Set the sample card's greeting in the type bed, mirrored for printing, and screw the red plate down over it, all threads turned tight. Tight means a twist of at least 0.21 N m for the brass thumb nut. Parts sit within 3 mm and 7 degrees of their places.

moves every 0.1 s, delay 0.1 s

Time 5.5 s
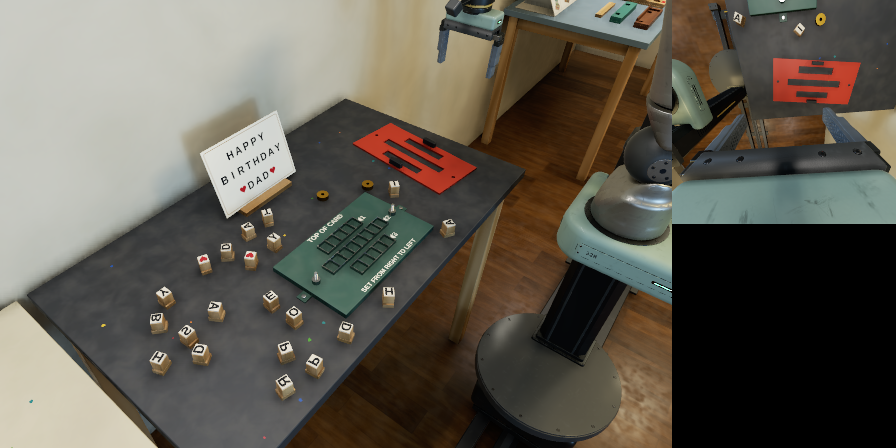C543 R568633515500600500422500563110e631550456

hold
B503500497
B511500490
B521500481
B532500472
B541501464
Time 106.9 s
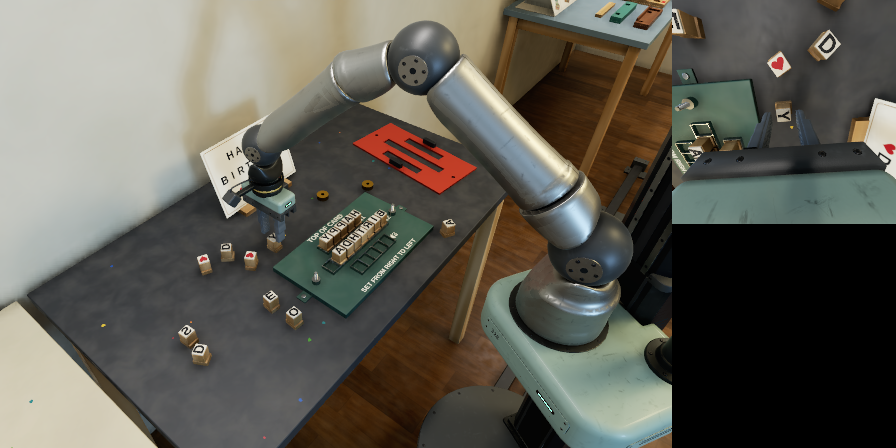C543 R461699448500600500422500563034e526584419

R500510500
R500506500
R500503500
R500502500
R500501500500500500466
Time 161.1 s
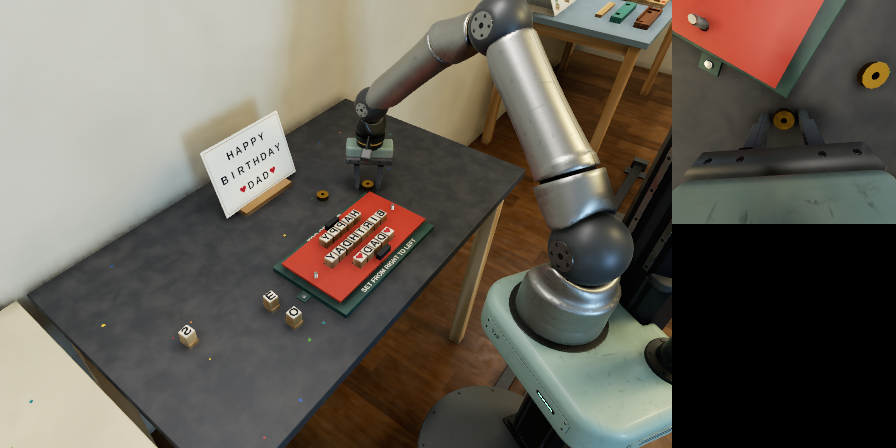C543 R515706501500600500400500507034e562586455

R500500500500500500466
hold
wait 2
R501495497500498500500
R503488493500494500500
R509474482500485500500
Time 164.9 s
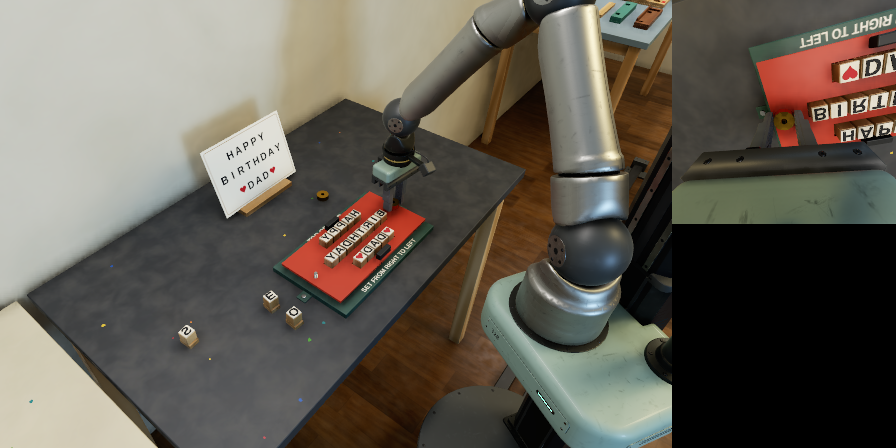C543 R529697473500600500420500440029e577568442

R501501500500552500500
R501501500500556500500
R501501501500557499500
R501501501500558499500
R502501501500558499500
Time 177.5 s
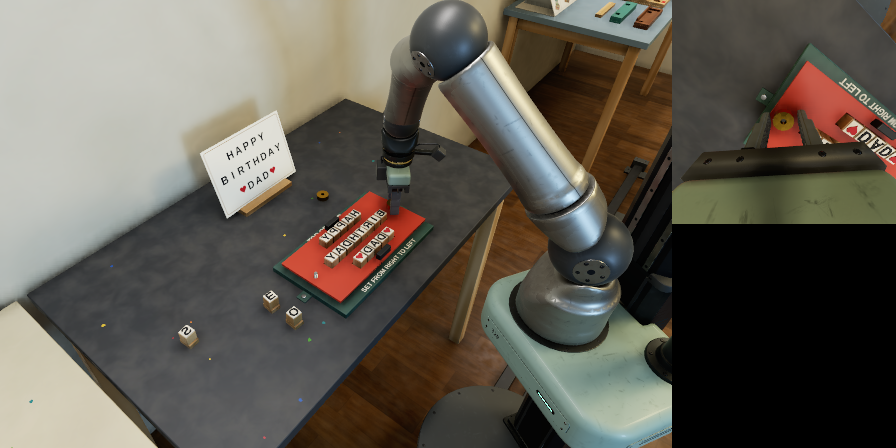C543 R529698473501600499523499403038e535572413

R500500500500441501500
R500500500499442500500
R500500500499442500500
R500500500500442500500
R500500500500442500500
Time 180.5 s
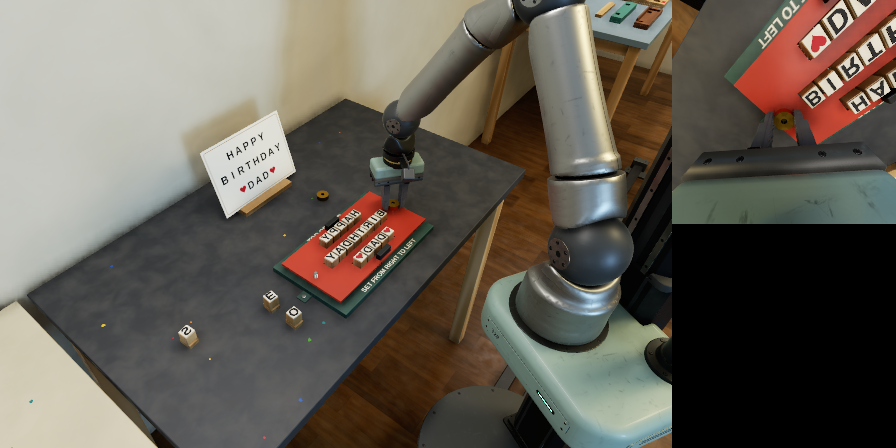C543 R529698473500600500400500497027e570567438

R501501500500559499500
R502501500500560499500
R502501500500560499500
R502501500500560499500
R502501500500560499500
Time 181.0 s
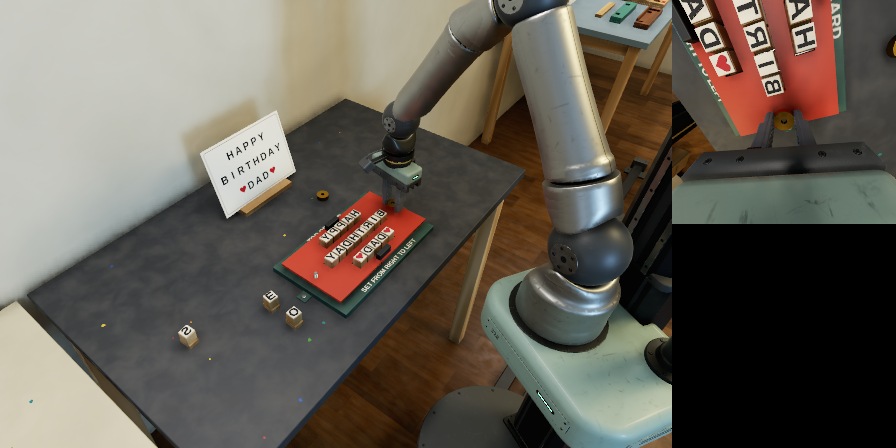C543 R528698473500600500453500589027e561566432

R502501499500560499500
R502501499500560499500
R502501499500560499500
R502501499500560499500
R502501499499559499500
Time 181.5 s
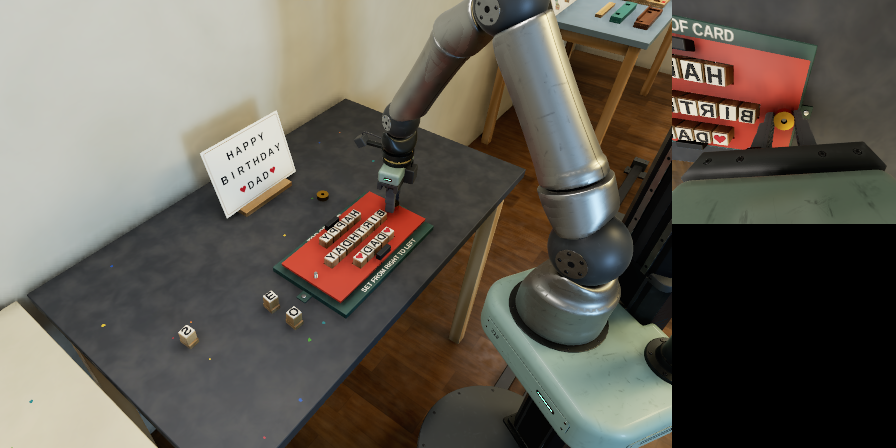C543 R528698473500600500560500580027e552566425

R502501498499559499500
R502501498500560499500
R502501498500560499500
R501501498500560499500
R501501498500560499500e484506489
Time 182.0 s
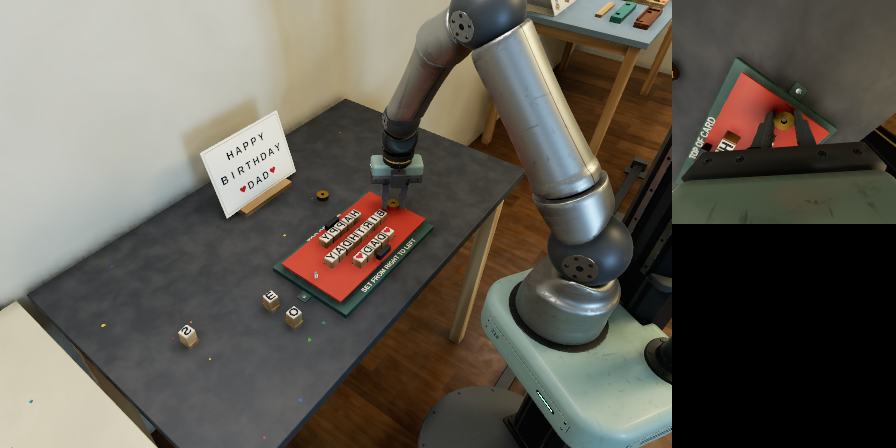C543 R529698473500600500598500481027e543569418

R501501498500560500500
R501501498500559500500
R501501498500559499500
R500501499500560499500
R500501499500560500500
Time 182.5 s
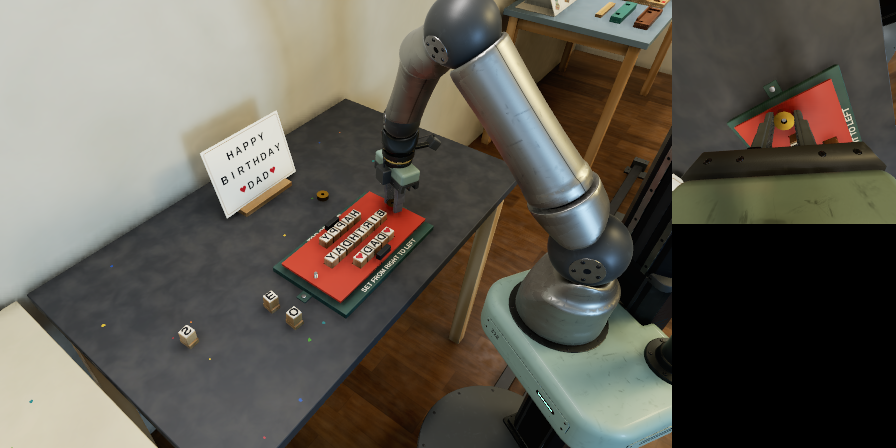C543 R529698473501600500526500403027e533573412

R500501499500560500500
R500501499500559500500
R500501499500558499500
R500501500500550499500
R500501500500537500500
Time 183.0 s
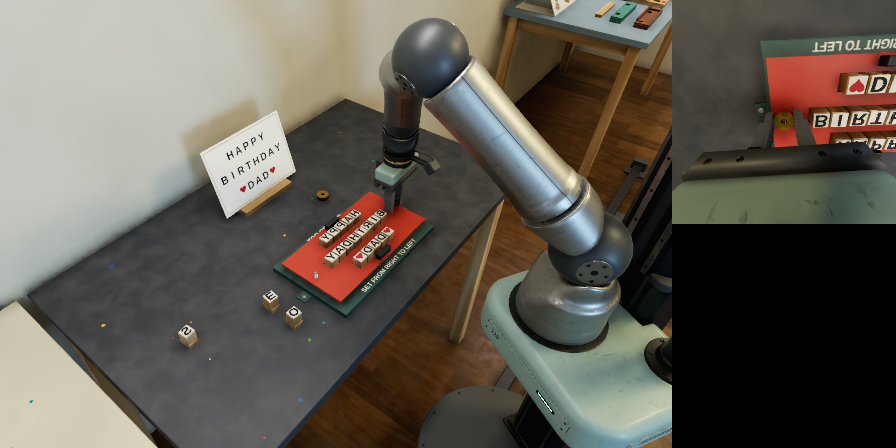C543 R529698473500600499426500433027e523580405

R501500500500521500500
R501500500500508500500
hold
hold
R500500500
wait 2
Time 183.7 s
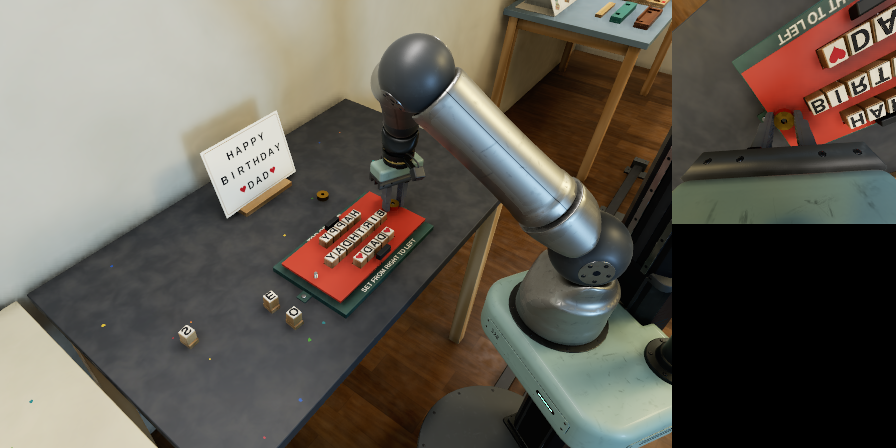C543 R529698473500600499411500455027e522582404

R501500500
R501500500500500500511
hold
R500500500
hold
R500500500500497500500
R500500500500487500500
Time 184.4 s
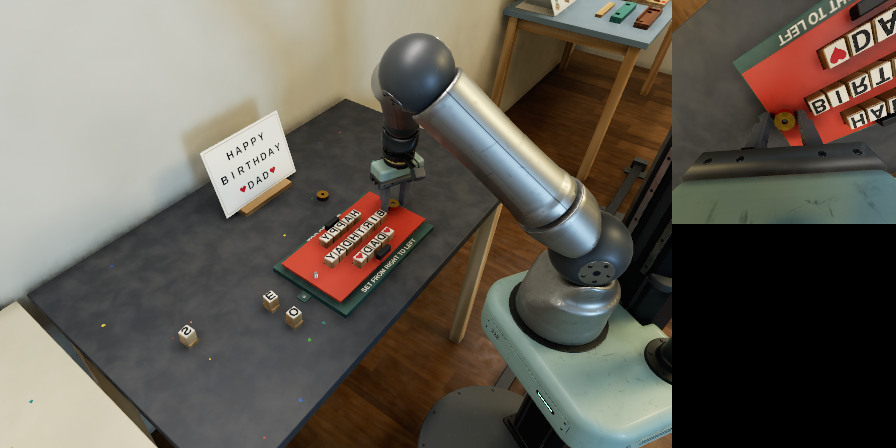C543 R529699473500600499411500454038e522582404

R500500500500474500500
R500500500500458500500
R500500500500446500500
R500500500500443500500
R500500500500442500500
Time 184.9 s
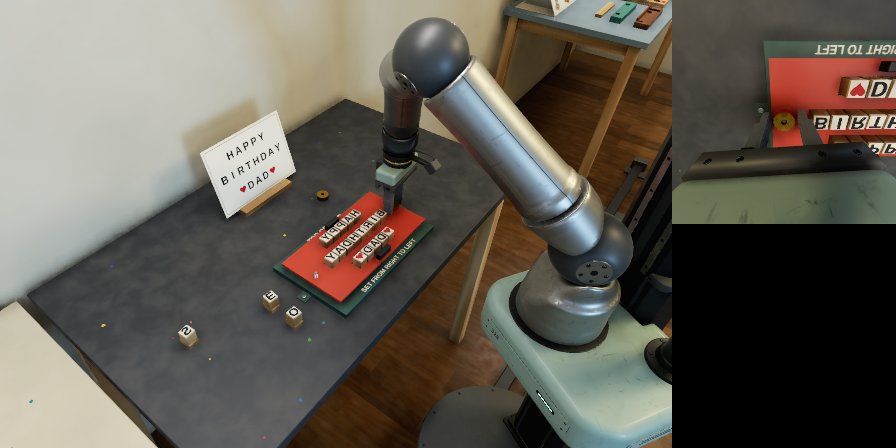C543 R529699473501600499463500407038e529576409

R500500500500441500500
R500500500499442500500
R500500500499442500500
R500500501499442501500
R500500500499441501500
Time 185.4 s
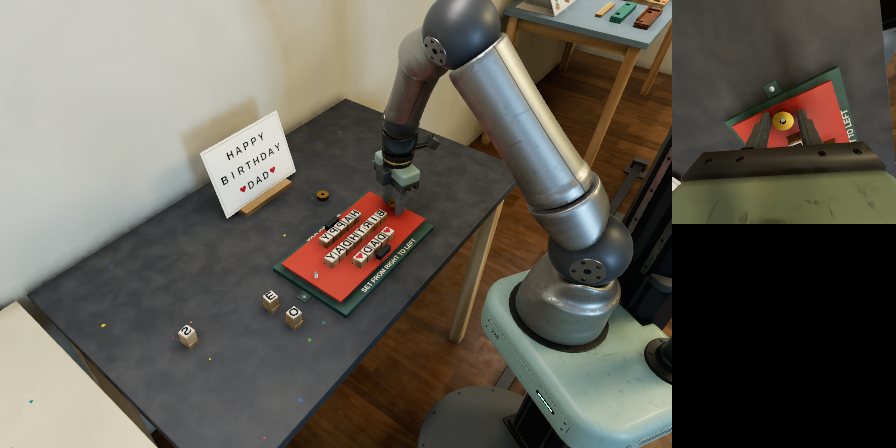C543 R529699473501600500568499426038e540570416

R500499500500441500500
R500500499500442500500
R500500500500442500500
R500500501499442500500
R500500500499442500500
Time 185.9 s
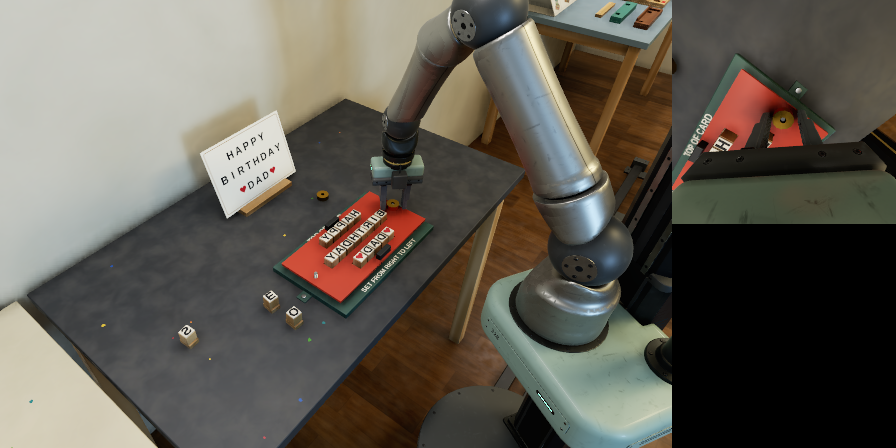C543 R529699473501600500596499529038e549567423

R500500500500442501500
R500500500500442501500
R500500500499441500500
R500500500500441500500
R500500500500442500500
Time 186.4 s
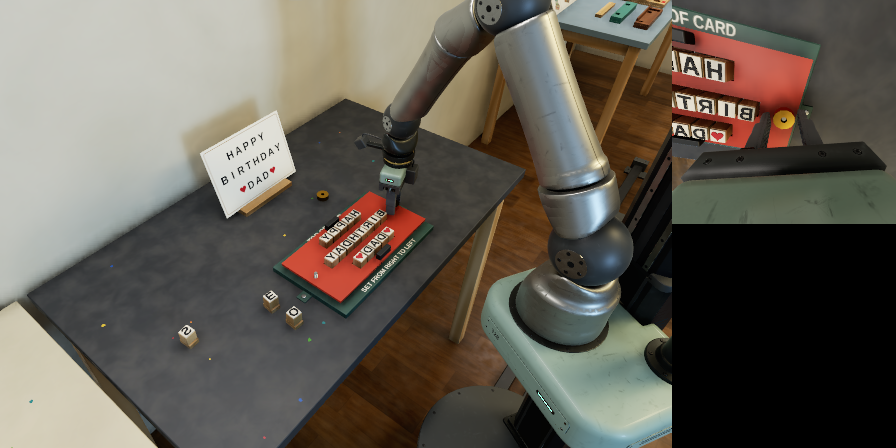C543 R529699473501600499515501599038e558566430

R500500500500442500500
R500500500500442500500
R501500499499442500500
R500500500499442500500
R500500501500442501500
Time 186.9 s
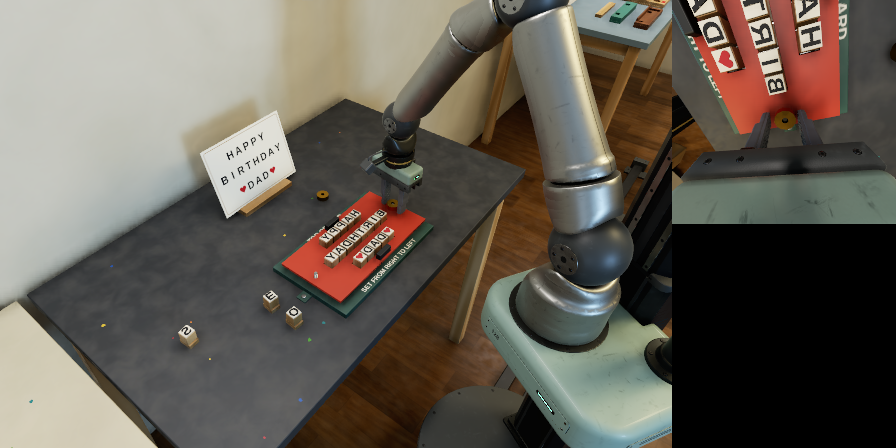C543 R529699473501600499417501556038e567567436

R500500500500442501500
R500500499500445500500
R500500500500455500500
R500500500499469500481
R500501500499484500500
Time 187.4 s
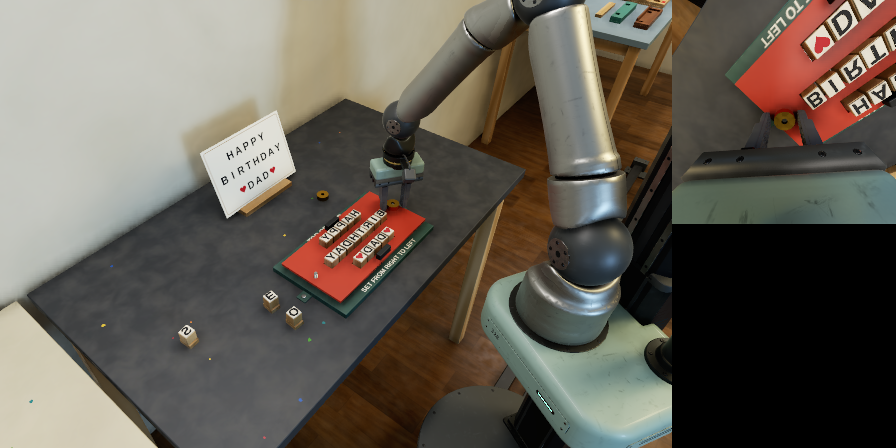C543 R529698473501600500407500463038e575568441

hold
hold
R501501500500503500500
R501501500500514500500
R501501500500527500490
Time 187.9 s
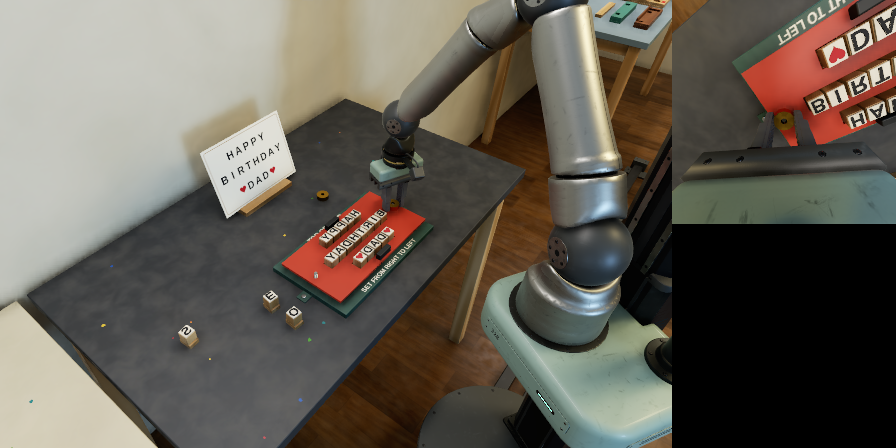C543 R529698473500600499409500459027e574568441

R501501500500541500500
R501501500501551499500
R501501500501556499500
R501501500500557499500
R502501500500557499500
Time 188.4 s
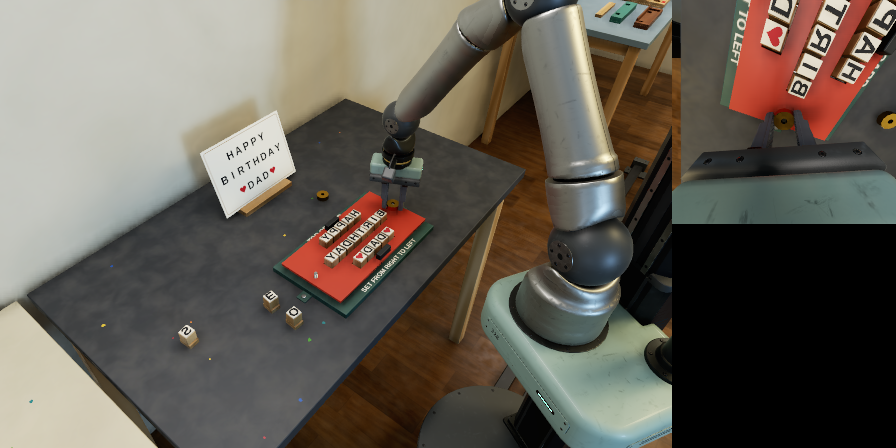C543 R528698473500600500409500542027e567567435

R502501500500556499500
R502501500500556499500
R502501500500557499500
R502501500500557499500
R502501499500557499500
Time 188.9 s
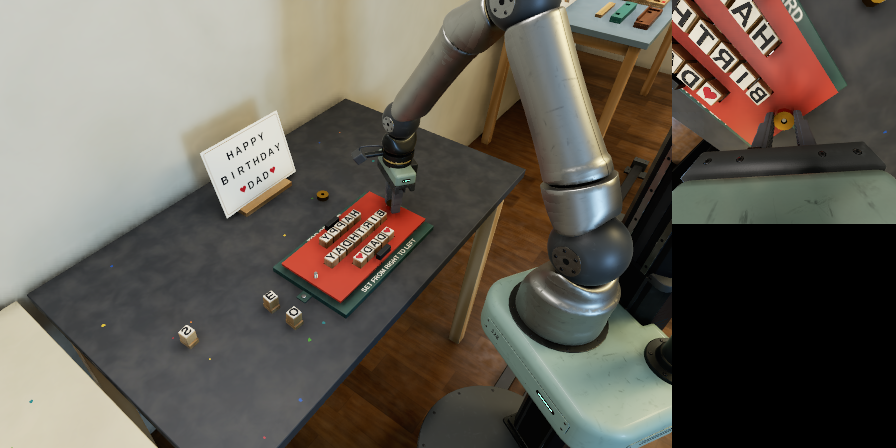C543 R528699473500600500493500600027e558566430

R502501499500557499500
R502501499500556499500
R502501499500556499500
R502501499500557499500
R502501499499556499500
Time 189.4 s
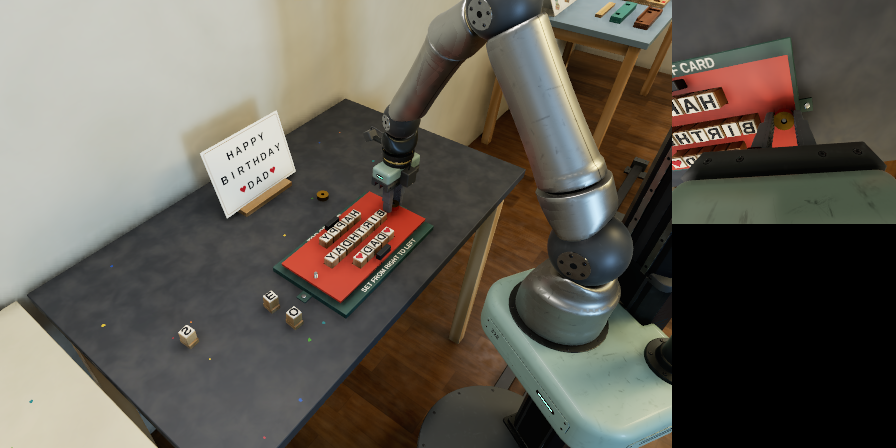C543 R528699473500600500583500555027e550567423

R502501498499557499500
R502501498500557499500
R501501498500556499500
R501501498500556499500
R501501498499557499500e483507489
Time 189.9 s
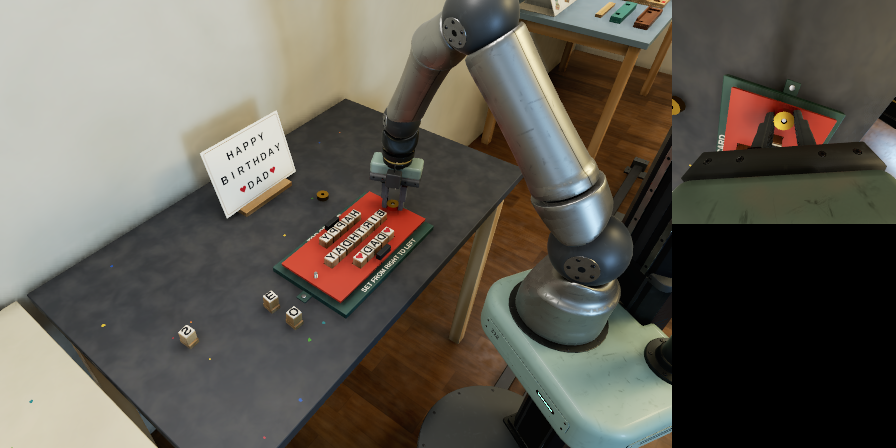C543 R529699473500600500589500454027e540570417

R501501498499557499500
R501501499500556499500
R501501499500556499500
R500501499500555499500
R500501499500548500500
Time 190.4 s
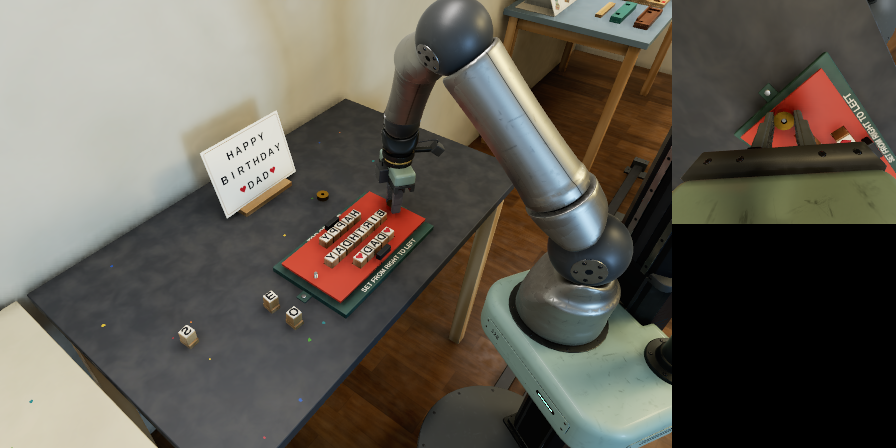C543 R529699473500600500503500400027e531575410

R500501499500540500500
R500501499500533500500
R500501500500528500500
R500501500500523499500
R500501500500521499500
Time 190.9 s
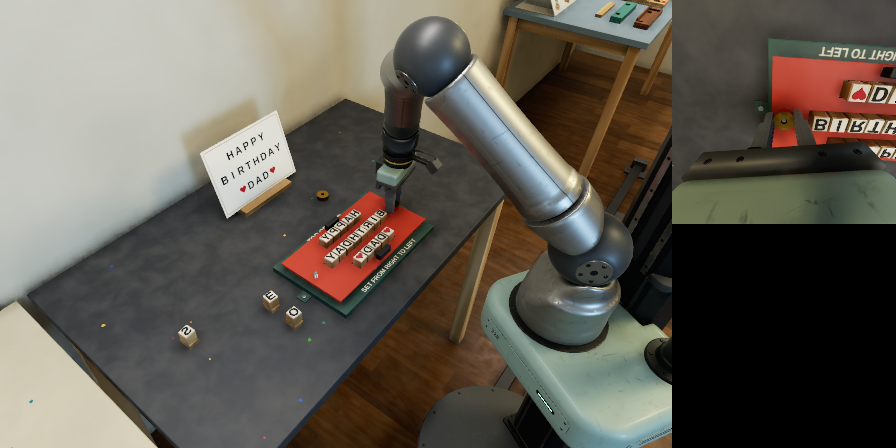C543 R529699473500600500442500418027e525579406

R500501500500519500500
R500500500500515500500
R500500500500512500500
R500500500500509500500
hold
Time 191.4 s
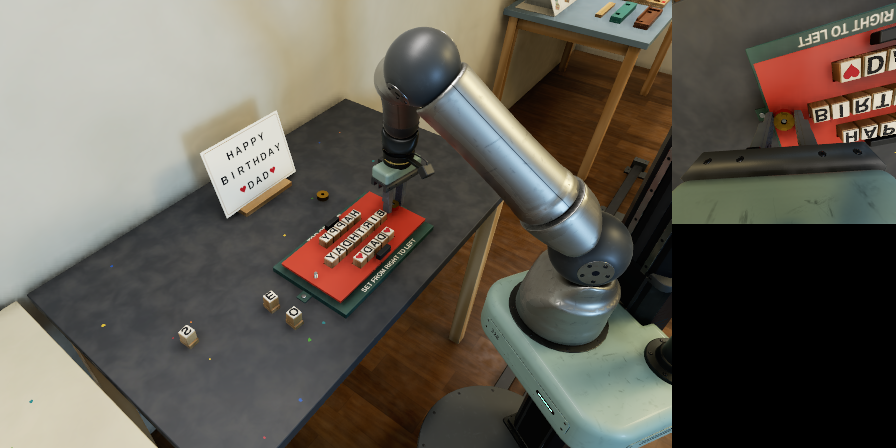C543 R529699473500600499423500436029e523581405

hold
R500500501500501500510
R500500501500501500509
hold
hold
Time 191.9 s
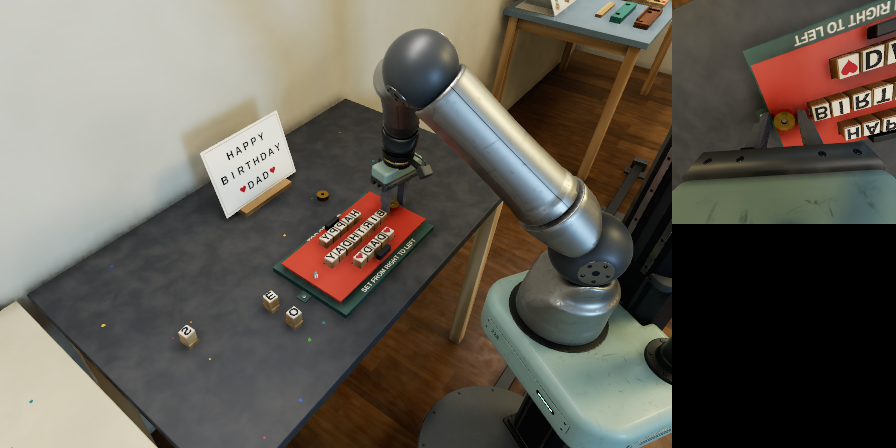C543 R529699473500600499421500438038e523581405

R500499500
R499495500500497500500
R496489501500491500500
R492482503500480500500
R487479506500469500500
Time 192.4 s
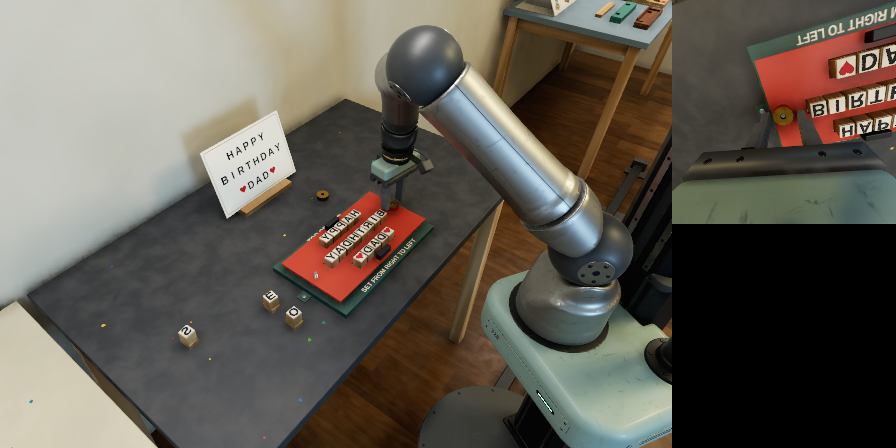C543 R527694474501600499432500427038e525578404

R484486508500459500500
R482494508500453500504
R481499508500452501500
R481500509500452501500
R481500509500452500500
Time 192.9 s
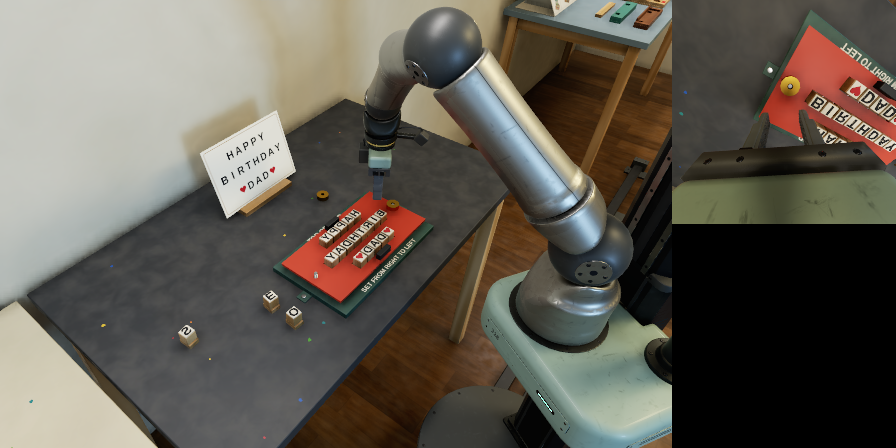C543 R517690478500600500512500401042e530575409

R480500508500452500500
R480500508500451500500
R481500509499451500500
R481500509499452501500
R481500509500452501500
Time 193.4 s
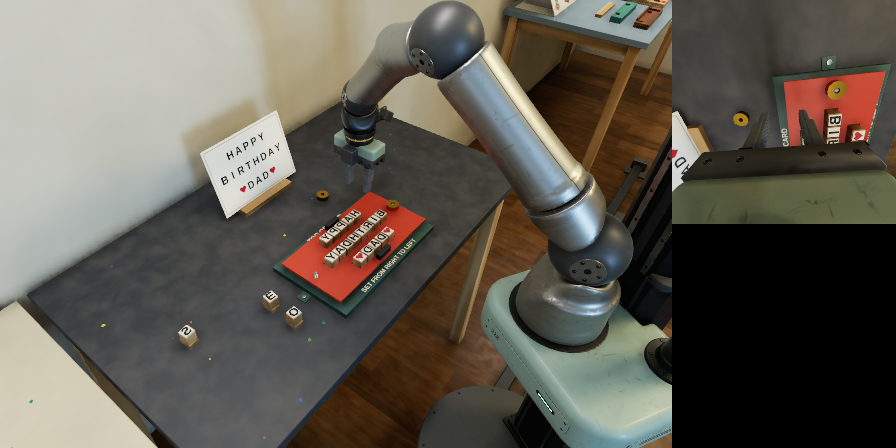C543 R506690483501600499587499450042e533576417

R481500508500451500500
R481501508500451500500
R481501509500452501500
R481500509500452501500
R481504509500451500500
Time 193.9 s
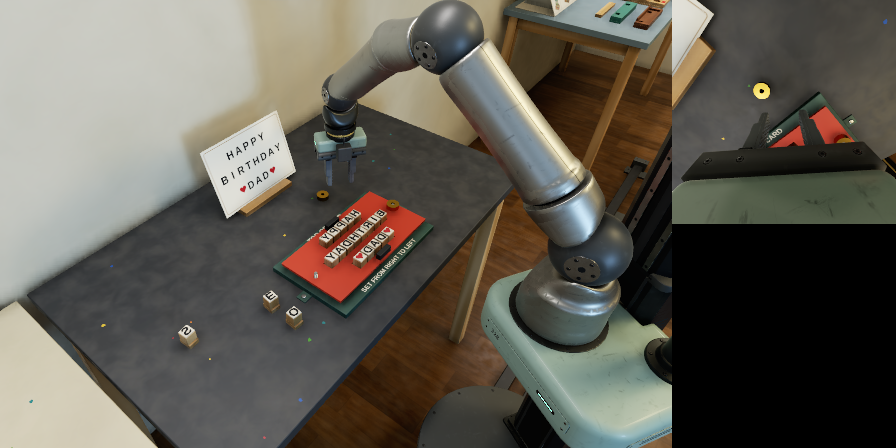C543 R496690487500600500591500541042e535579425

R482509508500453500500
R483516507500458500500
R486520506500466500500
R491517504500478501500
R496510502500489501500
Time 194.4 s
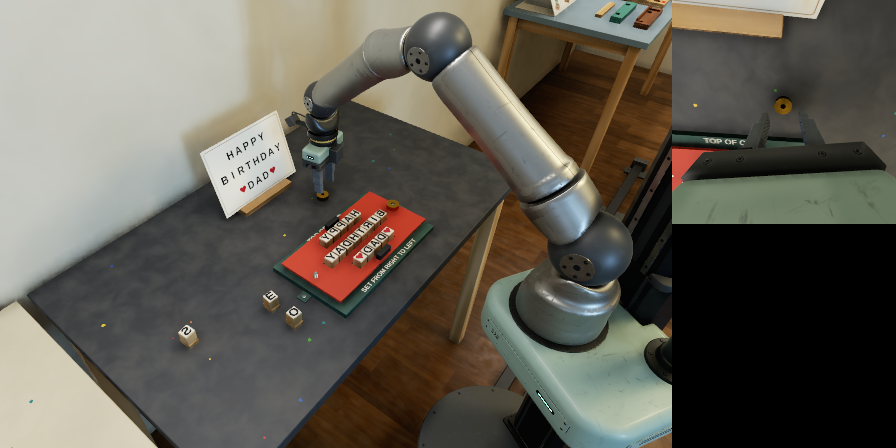C543 R488698491500600500543500590042e534586434

R499504500500496500500
hold
hold
R500504500
R500508500
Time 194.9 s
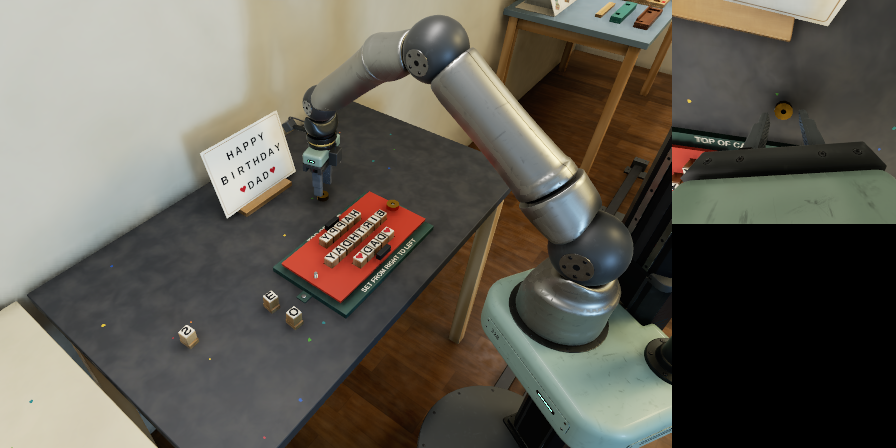C543 R487700491500600500540500592042e533588435

R500511500500499500500
R500512500
R500510500
R499506500
R500504500
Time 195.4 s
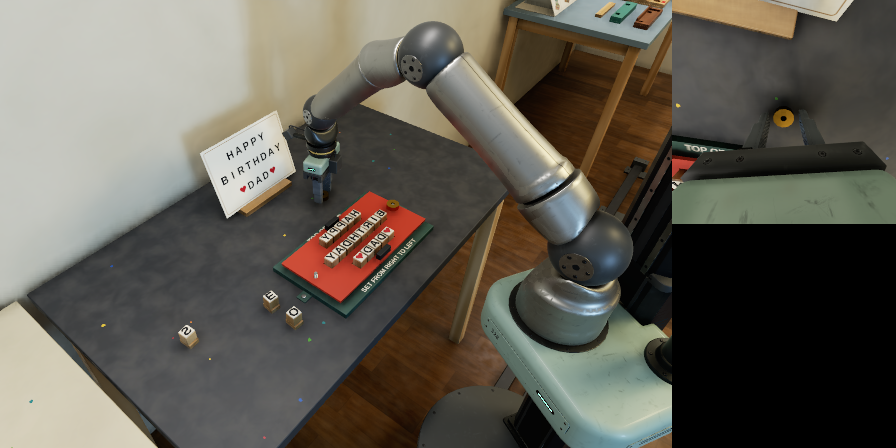C543 R487705491500600500539500592042e532590436

hold
R500501500
R500500500500500500460
R500500500500500500460
R500500500500500500463
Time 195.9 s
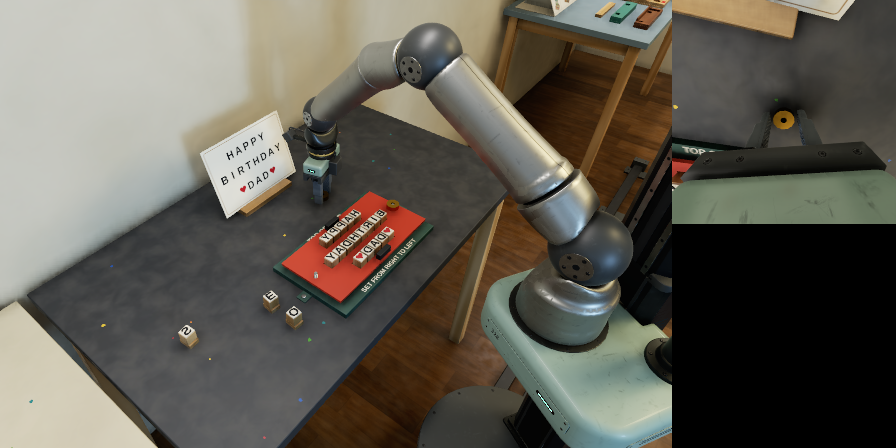C543 R487706491500600500539500592027e532591436

hold
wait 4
R500494498500497500500
R499485494500492500500
R499470485500480501500
R499460476500467500500
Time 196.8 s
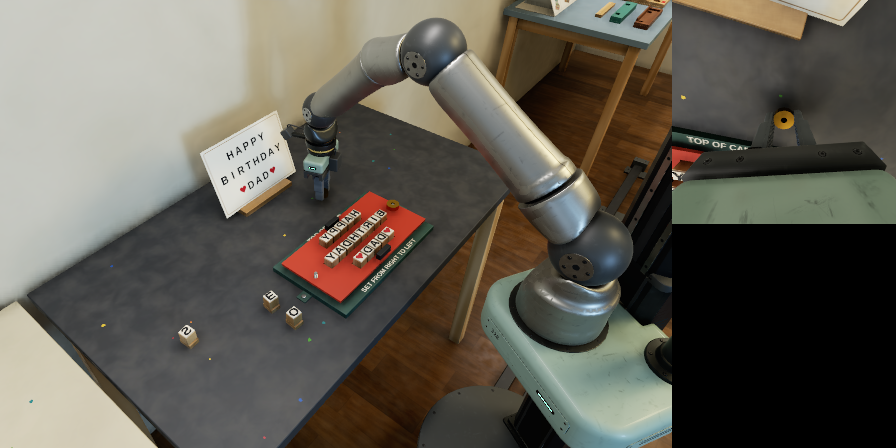C543 R487699488500600500524500597027e535585434

R500464469500458500500
R499476465500453500500
R499488464500451500500
R498496463500450499500
R498500464500450499500
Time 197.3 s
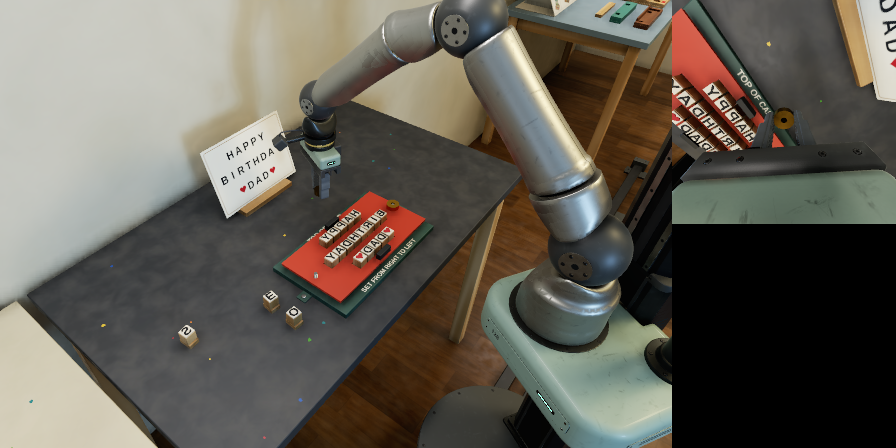C543 R486688469500600500440500580027e544573427

R498500463499450500500
R499499463499450500500
R499500464500450500500
R499500464500450500500
R499500463499451500500
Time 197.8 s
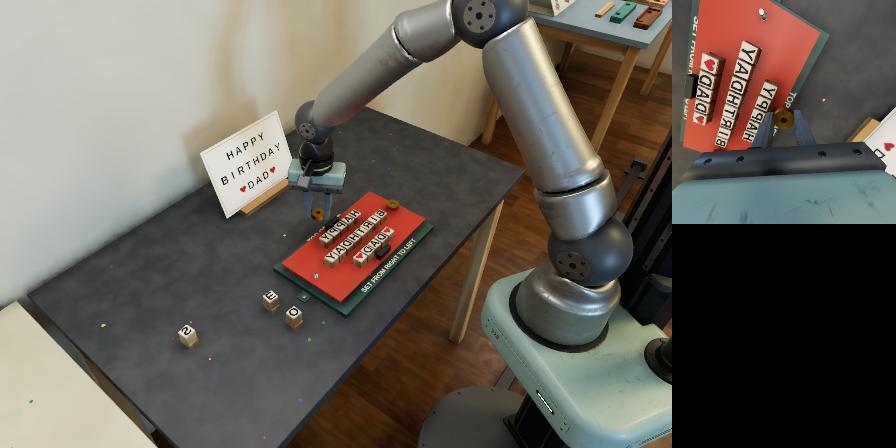C543 R486688449500600500400500496027e549568425

R499500463499450500500
R498500464500450500500
R498501464500451500500
R499503464499451500500
R499508467499456500500
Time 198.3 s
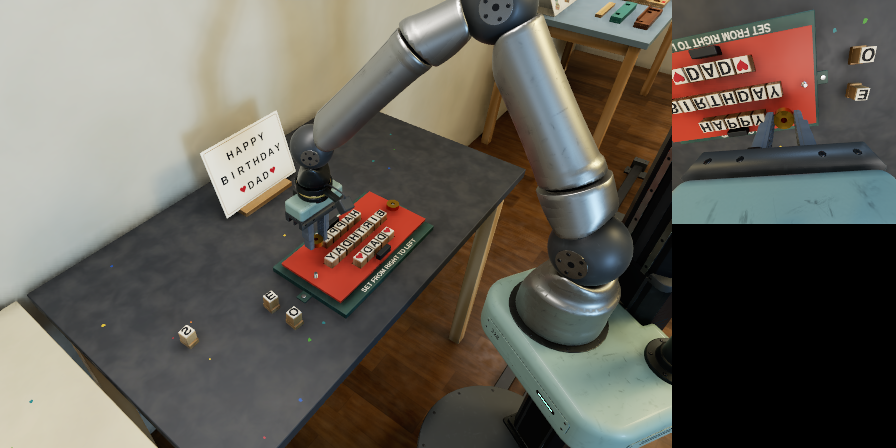C543 R485688428500600500446500416027e550567424

R499511473499463500500
R499508482499475500500
R500505491500488500500
R500502497500496500500
R500501500500499500500
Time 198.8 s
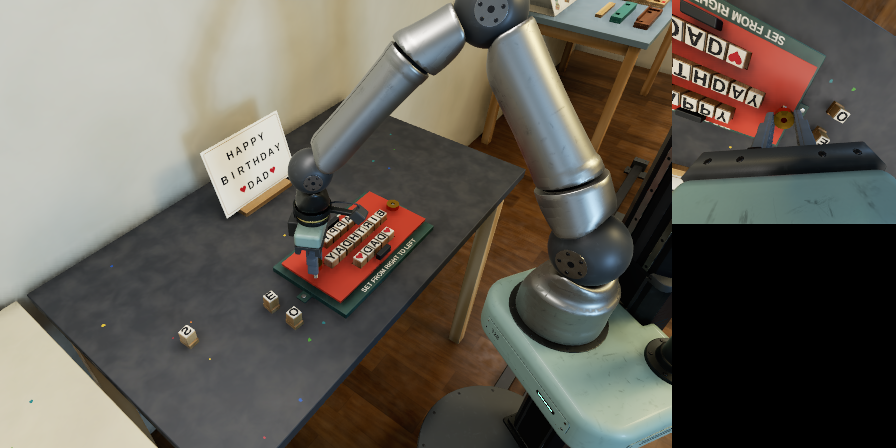C543 R485692419501600500484500401027e548569425

hold
hold
R500503500
R501506499
R501507499
R501506499
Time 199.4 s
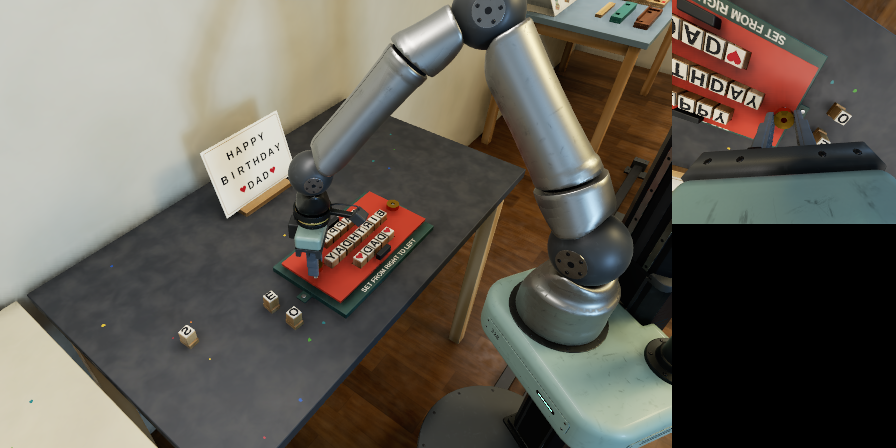C543 R485694420501600500484500401027e547570426

R500506500
R500506500
R500505500
R500503500
R501502500
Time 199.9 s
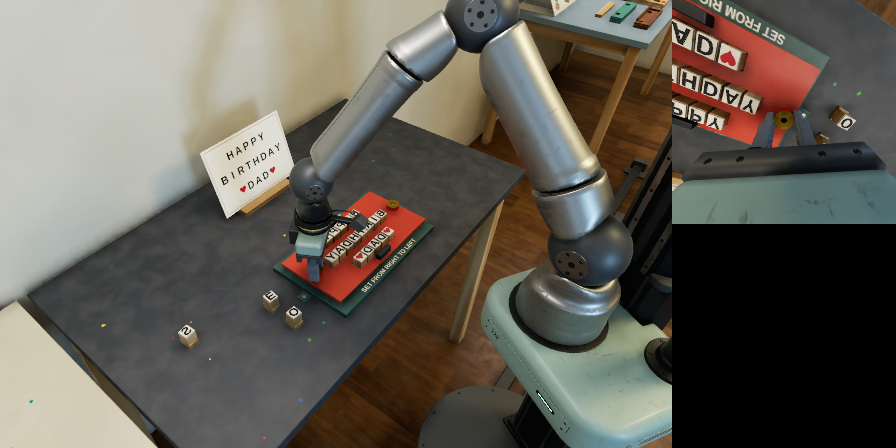C543 R485697419501600499484500401027e545571426

hold
R501501500
hold
hold
R500500500
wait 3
R501500500500512500505
R501501500500526500500
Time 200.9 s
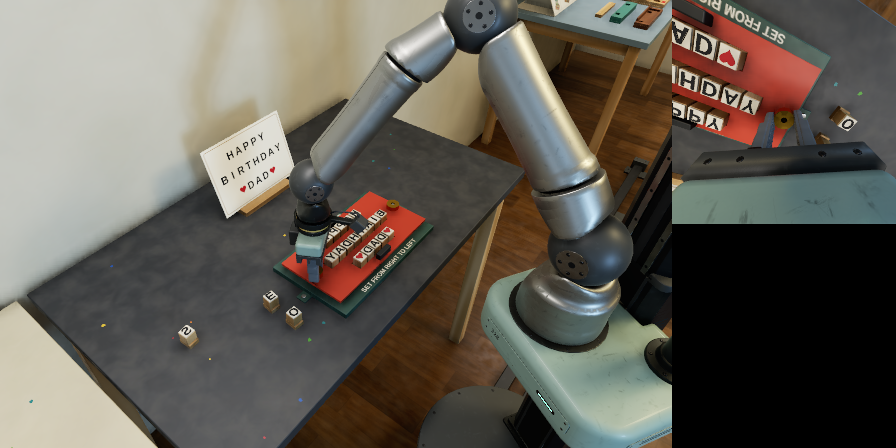C543 R485697419500600500477500403027e545571426

R501501500500541499500
R500501500500552499500
R500501500500557499500
R501501500500558499500
R501501500501558499500
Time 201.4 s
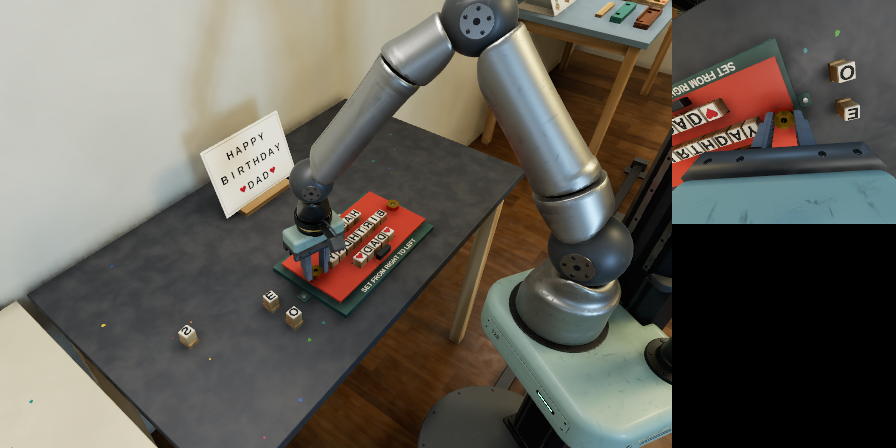C543 R485697419500600499407500462027e542568417

R501501500501557499500
R501501500500557499500
R501501500500557499500
R501501500500557499500
R501501500500557499500
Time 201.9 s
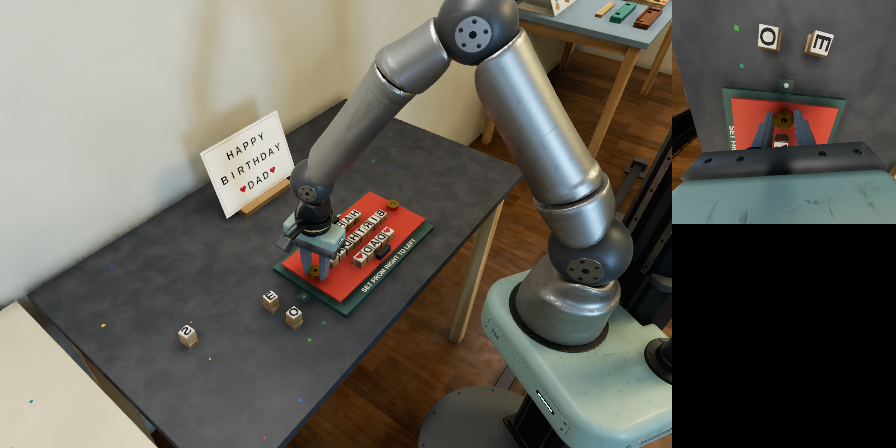C543 R485697419500600499424500565027e539567406

R501501500500558498500
R501501500500558498500
R501501500500557499500
R501501500500557499500
R501501500500557499500
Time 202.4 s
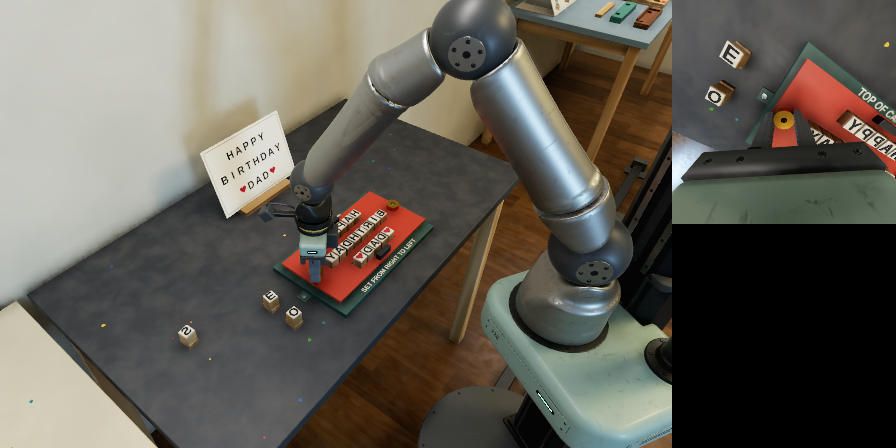C543 R485697419500600499524501597027e535567396

R501501500500558499500
R501501500500557499500
R501501500500557499500
R501501500500557499500
R501501500500558499500
